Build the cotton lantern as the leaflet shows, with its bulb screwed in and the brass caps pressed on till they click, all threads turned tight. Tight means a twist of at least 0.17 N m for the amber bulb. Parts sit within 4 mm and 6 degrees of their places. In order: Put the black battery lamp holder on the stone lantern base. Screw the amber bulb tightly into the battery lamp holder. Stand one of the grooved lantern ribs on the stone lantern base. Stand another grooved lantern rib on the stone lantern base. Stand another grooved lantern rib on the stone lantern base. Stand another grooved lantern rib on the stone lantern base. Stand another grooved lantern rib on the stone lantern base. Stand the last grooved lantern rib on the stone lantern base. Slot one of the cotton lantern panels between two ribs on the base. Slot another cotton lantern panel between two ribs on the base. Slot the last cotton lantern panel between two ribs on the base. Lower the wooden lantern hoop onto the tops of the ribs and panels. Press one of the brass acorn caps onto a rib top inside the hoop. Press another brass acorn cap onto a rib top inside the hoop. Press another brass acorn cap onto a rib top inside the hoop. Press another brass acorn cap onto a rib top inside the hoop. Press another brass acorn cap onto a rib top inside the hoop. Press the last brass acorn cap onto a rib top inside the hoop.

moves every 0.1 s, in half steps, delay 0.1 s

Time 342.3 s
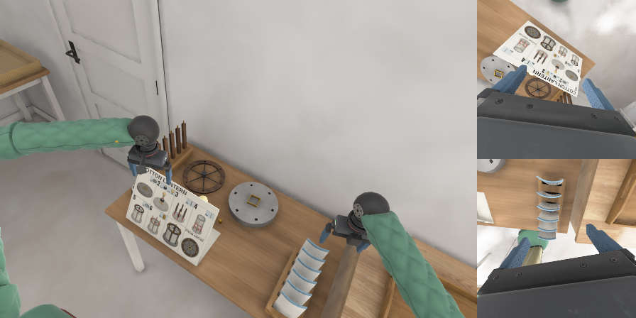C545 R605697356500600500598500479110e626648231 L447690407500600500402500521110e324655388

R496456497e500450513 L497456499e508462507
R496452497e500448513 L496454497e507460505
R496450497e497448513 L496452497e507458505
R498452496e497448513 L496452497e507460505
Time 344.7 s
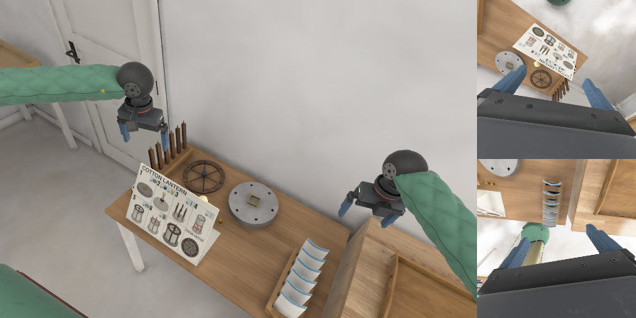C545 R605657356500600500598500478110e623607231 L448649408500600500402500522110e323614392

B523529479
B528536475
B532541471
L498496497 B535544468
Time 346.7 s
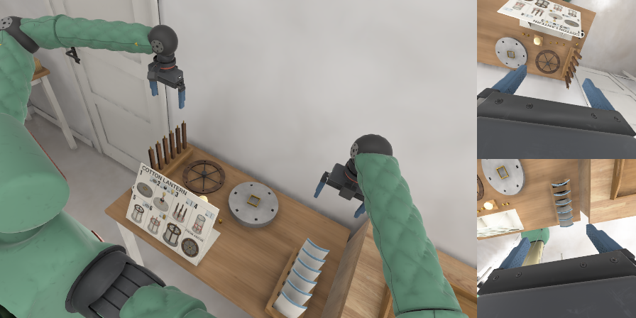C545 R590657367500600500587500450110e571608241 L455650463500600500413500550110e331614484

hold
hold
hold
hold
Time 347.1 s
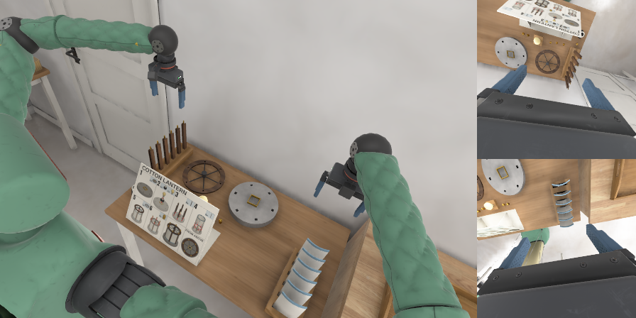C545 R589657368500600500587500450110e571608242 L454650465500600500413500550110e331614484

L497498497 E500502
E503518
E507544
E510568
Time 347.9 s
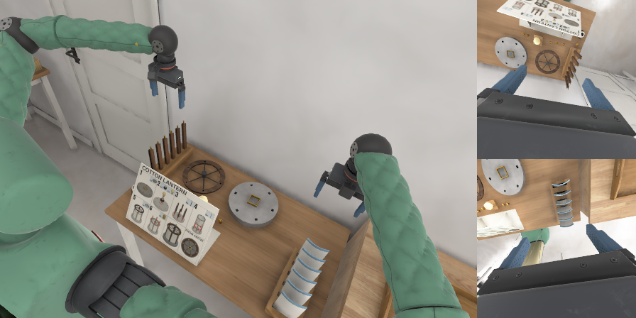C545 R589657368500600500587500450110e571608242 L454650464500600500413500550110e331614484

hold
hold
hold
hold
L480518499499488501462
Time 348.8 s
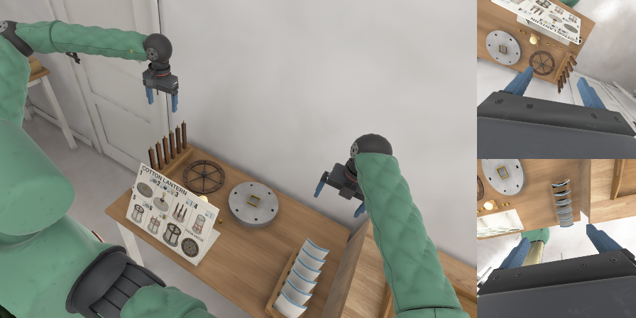C545 R589657368500600500587500450110e571608242 L448659464499600498406500533076e325618484

L453566499493462501500e460534501
L455568497494462500500e460540501
L452566497494460500500e455538497
L452568497494460500500e455536495
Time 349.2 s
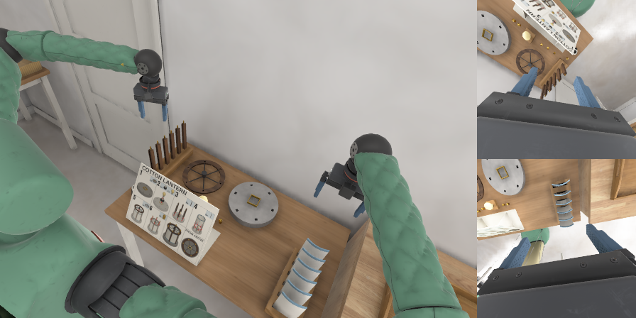C545 R589657368500600500586500450110e571608242 L439673464500600493400500506072e315624483

L452568497494460500500
L455566497494462500500
L455566497493462498500
L456570499493462498500
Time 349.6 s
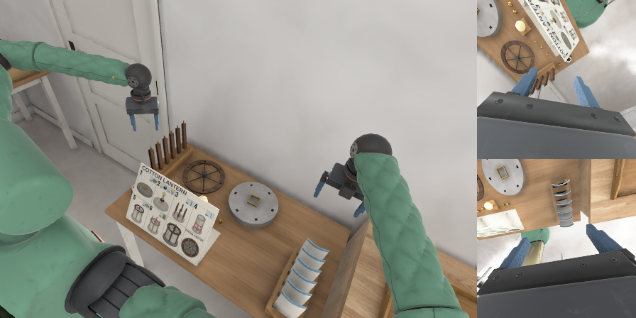C545 R589657368500600500587500450110e571608242 L429689463503599489403500475072e301634480

L456570499495462497500e455538486
L460570498496462498500e455532486
L463568498495462497500
L463572498495460497500
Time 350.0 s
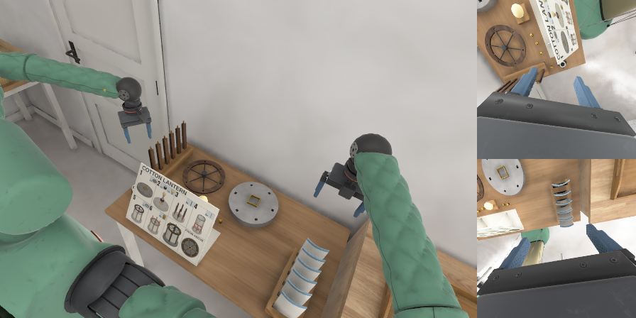C545 R589657368500600500587500450110e571608242 L422702463507599486412500453072e293639477

L465574499496460496500
L466574501496460496500
L467574500496462496500e466532482
L472574498496462496500
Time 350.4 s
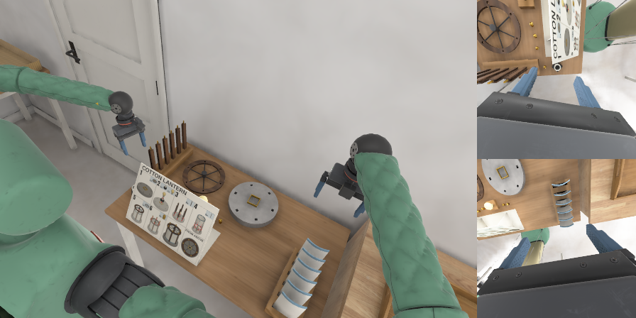C545 R589657368500600500587500450110e571608242 L415720463515598486431500427072e281650472

L476574500497462497500
L476578500499462496500
L477578502498462494500
L479578500498460494500e478530487
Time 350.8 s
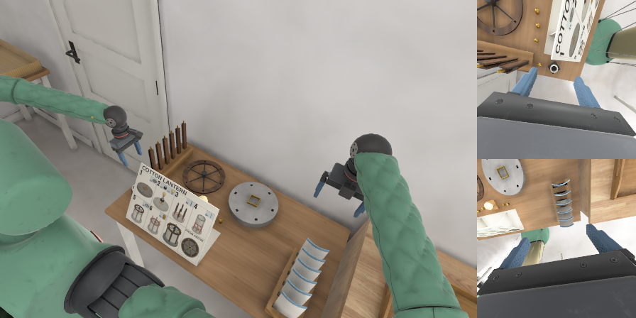C545 R589657368500600500587500450110e571608242 L411734463520597489451500413072e276655469

L483576502498462494500e485526492
L484576501499462493500e493528495
L486580502499460493500e495530494
L489580502500460494500
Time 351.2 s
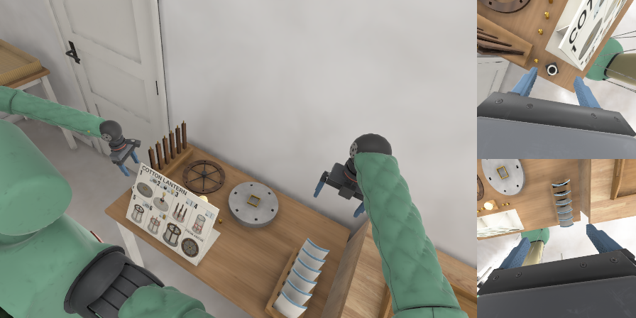C545 R589657368500600500587500450110e571608242 L408751464527596493476500403072e272661466

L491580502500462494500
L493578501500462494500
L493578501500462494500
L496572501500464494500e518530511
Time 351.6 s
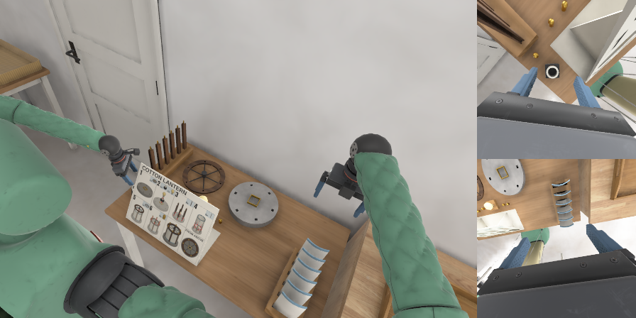C545 R589657368500600500587500450110e571608242 L406768464531595501504500400072e271668466

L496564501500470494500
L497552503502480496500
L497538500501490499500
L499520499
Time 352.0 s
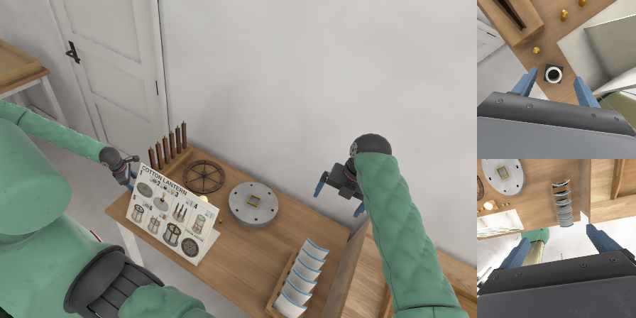C545 R589657368500600500587500450110e571608242 L406780465533594508522500403072e273674466

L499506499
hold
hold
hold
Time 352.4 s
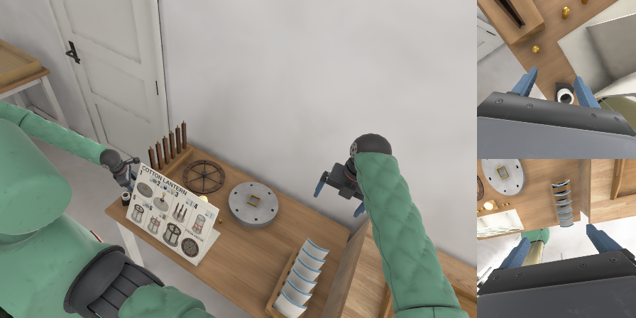C545 R589657368500600500587500450110e571608242 L406782465533594508523500403072e274676467

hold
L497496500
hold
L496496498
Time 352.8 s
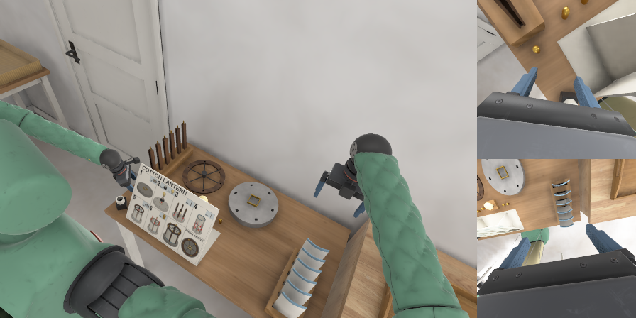C545 R589657368500600500587500450110e571608242 L406782465533594508523500403072e274676467

hold
hold
L491482490500498500500
L479470476500496500500
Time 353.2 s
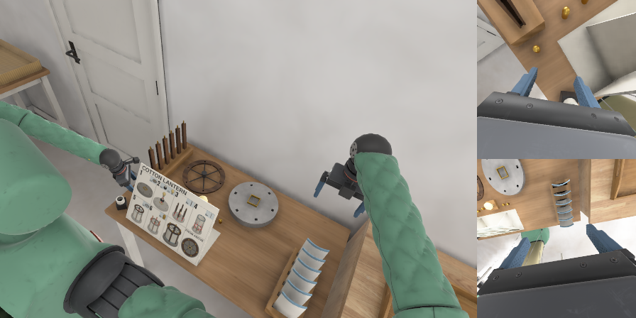C545 R589657368500600500587500450110e571608242 L405781464533594508523500403072e273675466

L459474451500494500500
L443488430500492500500e453498462
L439500426499492499500e457498461
L448508439500494497500
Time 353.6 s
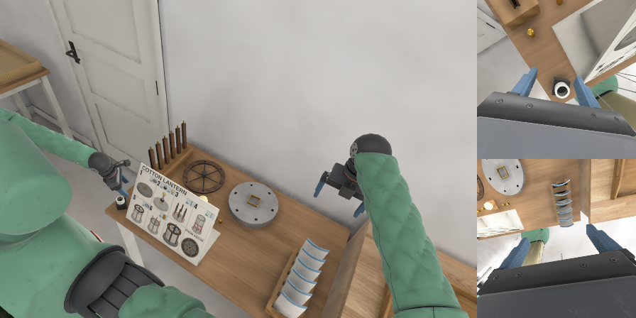C545 R589657368500600500587500450110e571608242 L395778452533594510528500404072e263674458

L468522464500496500500
L484530482
L499520496
hold
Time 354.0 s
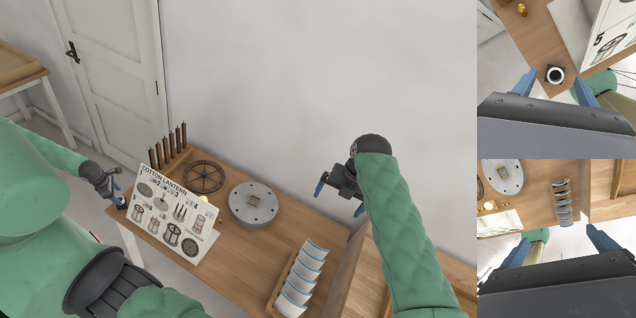C545 R589657368500600500586500450110e571607243 L391782447533594510530500405072e261675456

L499498499
hold
hold
hold
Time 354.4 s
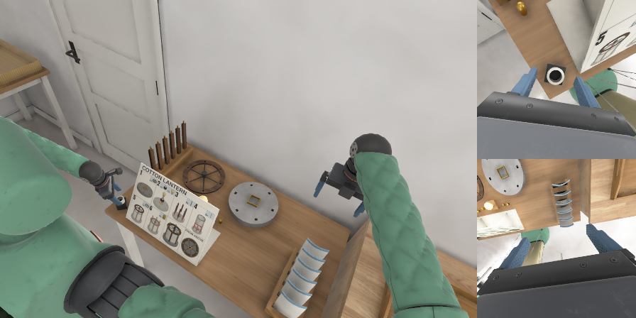C545 R589657368500600500587500450110e571608242 L391783447533594510530500405072e261676456

L500522500
L500546500
L499556499
L497552500
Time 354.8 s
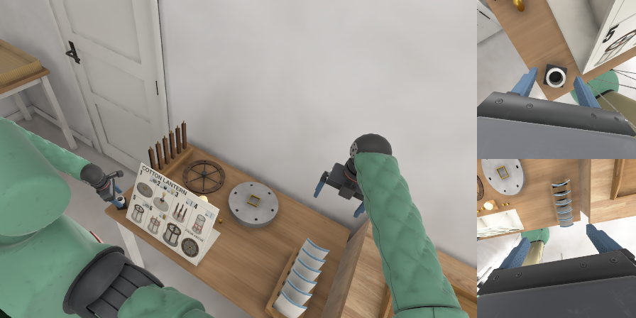C545 R589657368500600500586500450110e571607243 L392789447533594510530500405072e263678457

L499540499e522514518
L499528499
L497514497
hold
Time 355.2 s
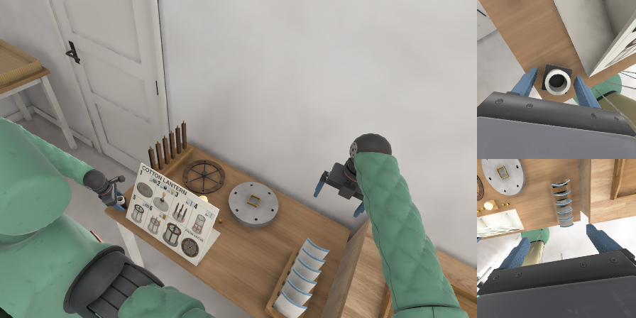C545 R589657368500600500587500450110e571608242 L392797447533594510530500405072e267682460

hold
L500498500500500500470
hold
hold
hold
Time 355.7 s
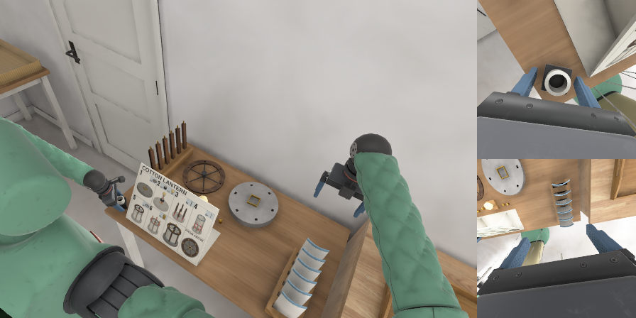C545 R589657368500600500587500450110e571608242 L392797447532594510530500405060e267682460

hold
hold
hold
L497498500501500499495
hold
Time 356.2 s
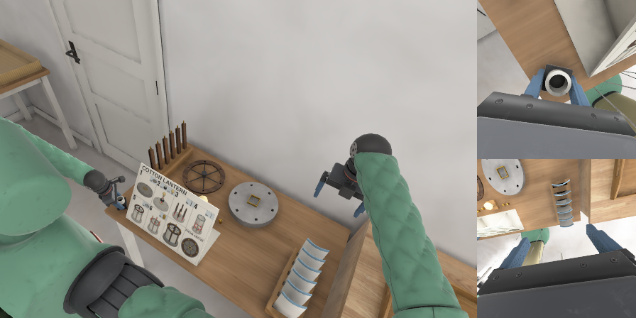C545 R589657368500600500587500450110e571608242 L392797447532594510530500405046e267682460

hold
L499498499
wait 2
L499460499500502500500
L500420500500504500500
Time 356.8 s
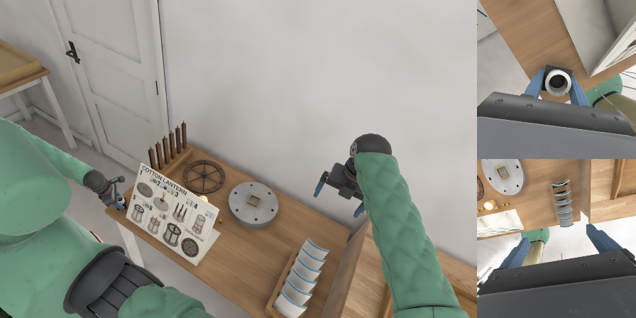C545 R589657368500600500587500450110e571608242 L392795447533594510530500404046e266681459

L504392504500508500500
L512386511500510500500e478456487
L523388525500512500500e497458500
L533398540500512500500
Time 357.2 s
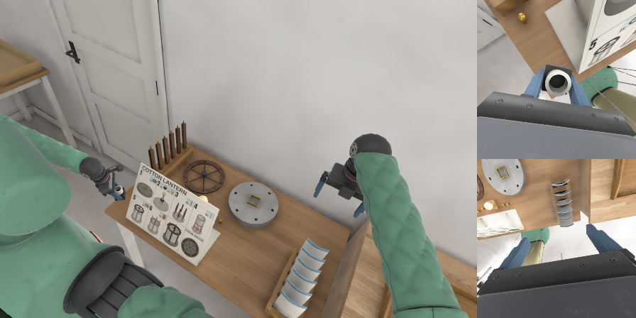C545 R589657368500600500586500450110e571608242 L393775449533594509524501403046e261674456

L545414556499512499500
L551430570500512500500
L546454579500512500500
L539468580501510499500e540480536
